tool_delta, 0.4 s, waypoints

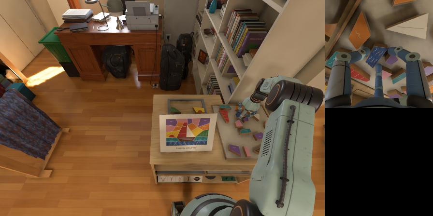R 535 757 521, -1 100 0, 26 0 -97, 48, tips 0 -32 147, 28 16 147, -28 16 147. Base. Camera 798, 0 80 60, 100 0 0

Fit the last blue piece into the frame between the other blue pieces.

R500500508500500500501t500501500i500500500m501500500 B500500500
